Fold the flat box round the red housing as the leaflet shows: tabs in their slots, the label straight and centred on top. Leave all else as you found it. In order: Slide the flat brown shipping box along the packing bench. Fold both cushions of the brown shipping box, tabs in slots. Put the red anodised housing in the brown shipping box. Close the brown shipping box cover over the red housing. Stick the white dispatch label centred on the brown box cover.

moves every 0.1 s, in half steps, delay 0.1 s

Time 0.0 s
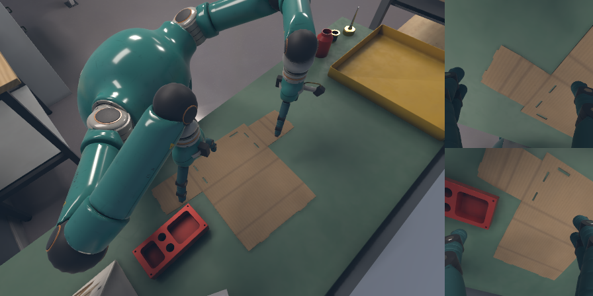C558 R480637317500600500541500591126t500425646i512574647m488574647e433614271 L541653371500600499460499409126t500575645i512426647m488426647e543604446

hold
R500496500 L500496500
R500484500e496482501 L500484500e503500497
R498468500500500498500e493466504 L500466500500500498500e503494497
R498456502e493456504 L498454500e500480498
R498448500e497454505 L498448500e495470497
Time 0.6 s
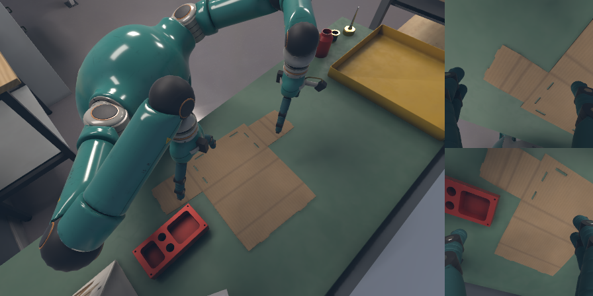C558 R479631317501600499541500591126t500425646i512574647m488574647e432608271 L541646371501600499459499409126t500575645i512426647m488426647e544603445

R500444500e499450506 L500442500e493462497
R498450500500500500500e497454505 L500448500500500498500e492462500
R498448500500500498500e495452505 L498448500e490456500
R498450500e493450506 L498450500e488454501
R498450500e491450508 L500450500e484454499
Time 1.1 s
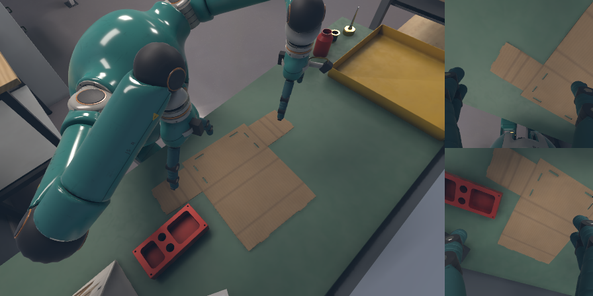C558 R479617317502600499541500591126t500425646i512574647m488574647e432598272 L541632371502600499459499409126t500575645i512426647m488426647e541594445

R500454502e491452508 L500454502e482454504
R500458500e490452508 L498458500e480454502
R500460500e488454509 L498460500e478456503
R500462500e488460511 L500464500e478460501
R502470500e490466510 L502472500e475468499
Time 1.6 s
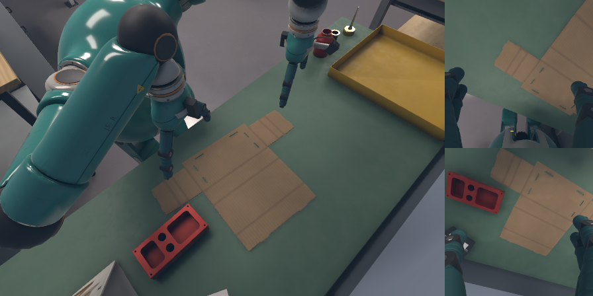C558 R479604317502600499541500591126t500425646i512574647m488574647e428582275 L541619371502600499459499409126t500575645i512426647m488426647e535579445

R504484499500500502500e484468512 L504488499500500502500e473474498
R506500499e490482508 L504504499501500504500e483492495
R503508497500500502500 L502512500
hold
hold
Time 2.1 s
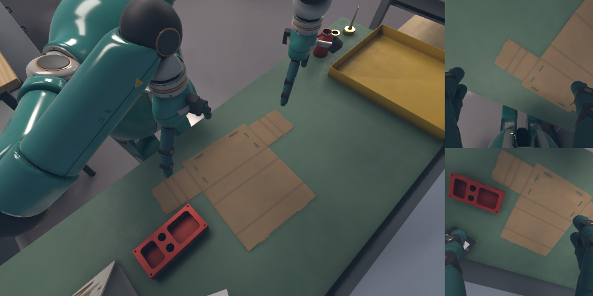C558 R480604317499600500541500591126t500425646i512574647m488574647e427579277 L541620371499600500459499409126t500575645i512426647m488426647e532577444

R498492502
hold
B495502493
B486507480
B474514464
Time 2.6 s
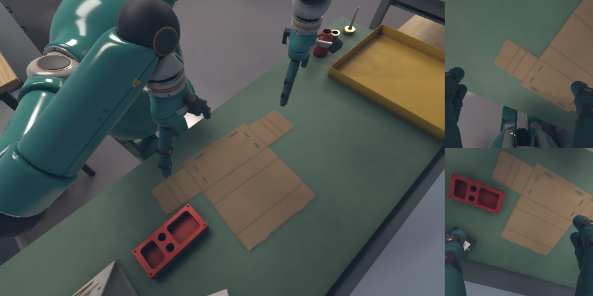C558 R476604317500600500543500590126t500425646i512574647m488574647e422579279 L539619369499600499457499410126t500575645i512426647m488426647e531577444

B463520449
B456524438
B452526433
B451527431
B453526434
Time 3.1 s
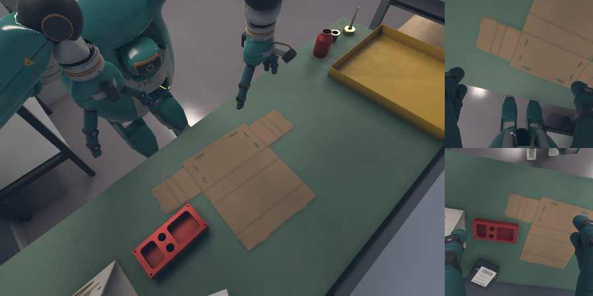C558 R442603328500600500561500580126t500425646i512574647m488574647e387579298 L514618367500600499440499420126t500575645i512426647m488426647e523576441

B459523441
B466519451
B476513464
B487507481
hold
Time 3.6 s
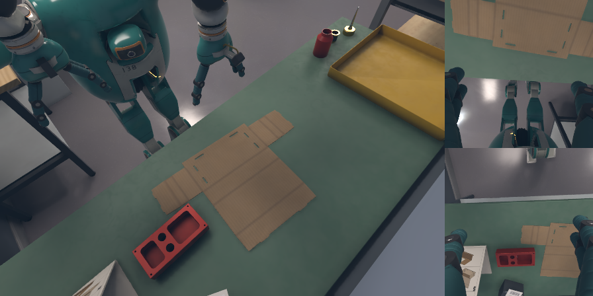C558 R414603345500600499574500567126t500425646i512574647m488574647e351579327 L492618369500600499426499433126t500575645i512426647m488426647e513576439

hold
hold
hold
hold
hold
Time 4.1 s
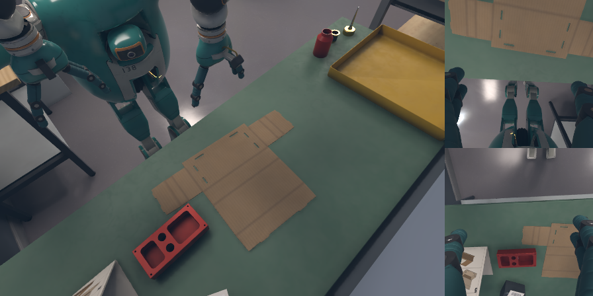C558 R414603344500600499574500567126t500425646i512574647m488574647e349579329 L492618368500600499426499433126t500575645i512426647m488426647e513576439

hold
hold
R518516498500504490500t500508500i500492500m500492500e484496503 L499512496497488513500t500492500i500509500m500509500
R540534496499510478500t500512500i500488500m500488500e473490508 L500524492491472526500t500488500i500512500m500512500
R561550489499516465500t500511500i500489500m500489500e470508504 L504534489486456542500t500489500i500511500m500511500
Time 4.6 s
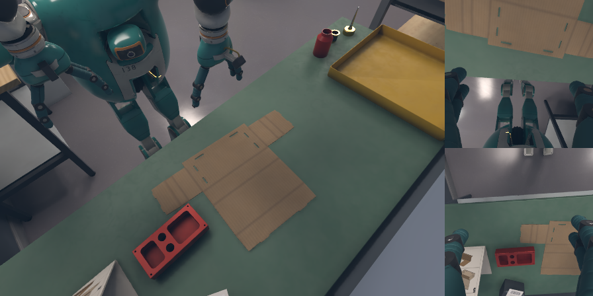C558 R416605344505600499576497565122t500430646i512569647m488569647e348578329 L492620368493600497430493428122t500571646i512431647m488431647e514577440

R575558486497518456500t500509499i500490499m500490499e471528500 L507536486485444554500t500491500i500511500m500511500
R577556486498516451500t500507500i500489500m500489500e471534500 L511536483486436560500t500493500i500511500m500511500
R573548487498516451500t500506500i500489500m500489500 L515530483490434561500t500494500i500511500m500511500
R567540486498514453500t500506500i500488500m500488500 L517526486493436563500t500494500i500511500m500511500
R563536487501514455500t500507500i500489500m500489500 L519526486495436564500t500493500i500511500m500511500
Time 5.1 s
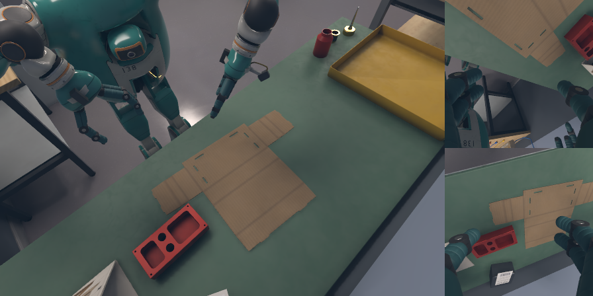C558 R438620339546588493577464553088t500444646i512550647m488550647e340586329 L494629362449580468498462407089t500556646i512450647m488450647e525597455

R556532486501514457500t500507500i500489500m500489500 L522526487497440564500t500493500i500511500m500511500
R550528487503514458500t500508500i500495500m500495500 L524526487499442564500t500492500i500504500m500504500
R547526488506514462500t500509500i500496500m500496500 L524526487501444565500t500491500i500504500m500504500
R543526489507514464500t500509500 L522526487502446567500t500491500
R541528489509516465500t500501500i500496500m500496500 L519530486500448569500t500500499i500504500m500504500
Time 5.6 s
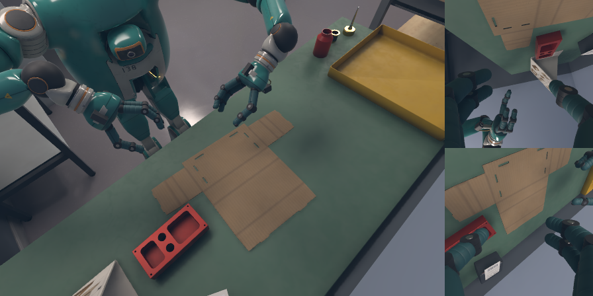C558 R453628335573567487565437542067t500456646i512540647m488540647e337596329 L500635358437544437564484425067t500544646i512460647m488460647e527616469

R538528488512518469500t500511498i500488498m500488498 L517530486500450569500t500489498i500512498m500512498
R534530489514518470500t500503500i500498500m500498500 L515528485500452569500t500498500i500502500m500502500
R532532489517520472500i500503500m500503500 L513528483500452569500t500486499i500507499m500507499
R532534489517522474500 L513528483501452571500t500502501i500494501m500494501
R532534487519524475500 L513524483499452572500t500503500i500495500m500495500
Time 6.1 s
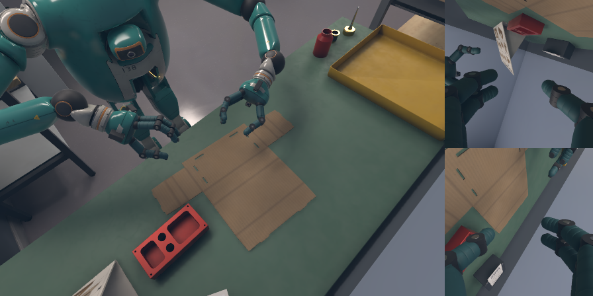C558 R463636332586547480551416521060t500461646i512537647m488537647e339615330 L505642353455508411584539461050t500534645i512467646m488467646e522636480

R532534487522528477500 L513522483499452572500
R530532488524530479500 L511522483499452574500
R528530488524532479500 L511520485500452576500
R526530486526534478500 L514520487502452575500
R526528488528536480500 L514518491502452575500
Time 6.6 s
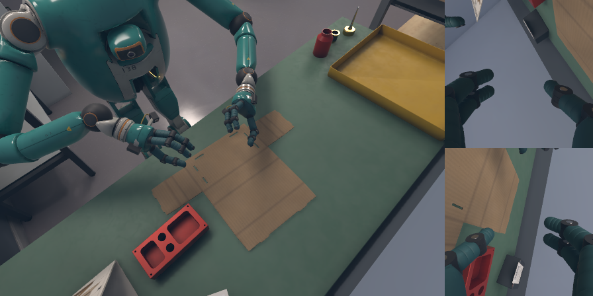C558 R471644328587535465533406489061t500460646i512539646m488539646e348641338 L509647348499493400547588493062t500540645i512461646m488461646e510654482

R526526488533538483500e553578546 L515520493504454577500
R524522489536538484500e557566545 L515520495506456576500
R522518489536538484500e559556547 L514520497506456574500
R520518490538538486500e560546542 L512524499507458574500
R520518490540538487500e560528532 L515522501507460572500
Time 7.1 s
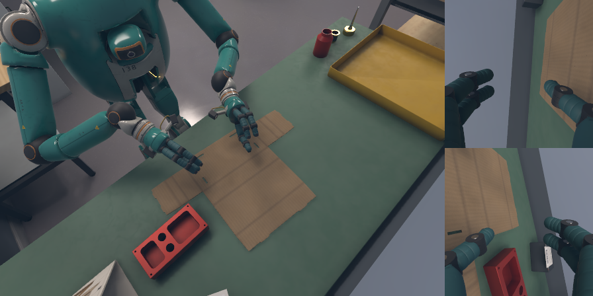C558 R477650325577537448508413451061t500460646i512539646m488539646e363658350 L514653348538513408477597504062t500540645i512461646m488461646e496666474

R520518488543536489500e561520528 L516522501509462570500
R517516486545536489500e562516530 L517522503509462570500
R516520486549536490500 L519522502508462568500
R513518485549534492500 L523516503508462566500
R511520485554534495500 L527518502506460566500
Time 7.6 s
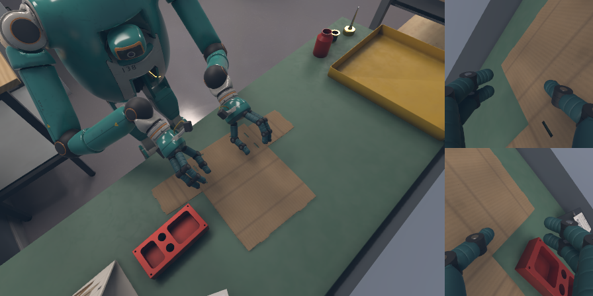C558 R481655321564552443481439423061t500460646i512539646m488539646e376661356 L518659348547545424427568495062t500540645i512461646m488461646e487667462

R509522486556536494500 L529516502505460564500
R508522488556536494500 L529512502505460564500
R506522491558534496500 L527508502505458564500
R505520497557532498500 L521506502505460560500
R507516503553528499500 L516504501504464556500
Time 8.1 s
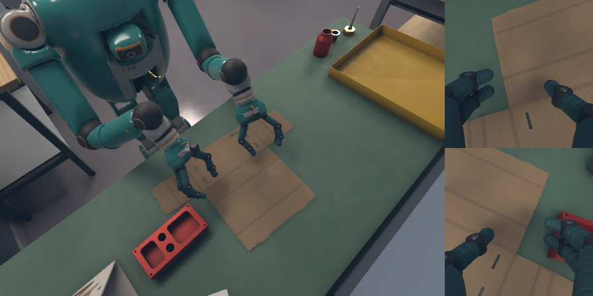C558 R482661318551575459451486414061t500460646i512539646m488539646e392660362 L525664350534575443408516465062t500540645i512461646m488461646e482660444

R505510505543522499500 L510502500503472544500
R503506505531516500500 L504498499503480532500
R503504505516510501500 L500498500501488516500
hold
R500500500
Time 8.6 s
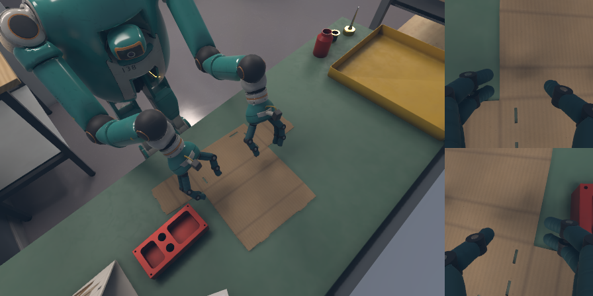C558 R483664320546585475438511423061t500460646i512539646m488539646e401656364 L527664350519585451416489448062t500540645i512461646m488461646e482652435

hold
hold
hold
L502500500
R500500498 L504500499
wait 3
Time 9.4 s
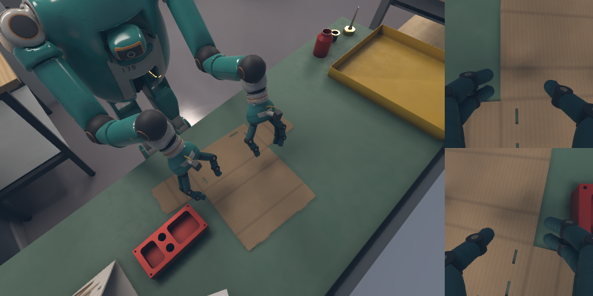C558 R483664320546585475438511423061t500460646i512539646m488539646e401656364 L527664349520585451416489448062t500540645i512461646m488461646e483652435

R503526503 L497522503
R506550507 L495544505
R507550513e484520514 L491544506
R505530513 L491524504
R502514508 L492510502
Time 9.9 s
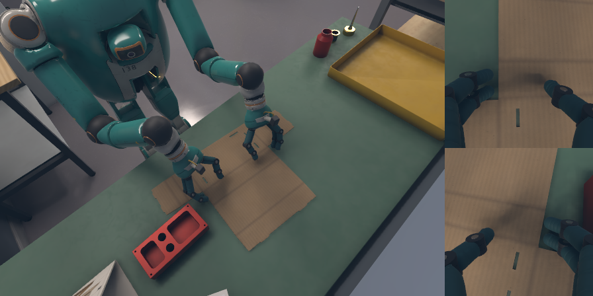C558 R485672322546585475438511422061t500460646i512539646m488539646e400659366 L526671350520585450416489448062t500540645i512461646m488461646e481655437

hold
hold
R498510502502500500500 Lm500501501
Rm500499501
L498508500501500504500
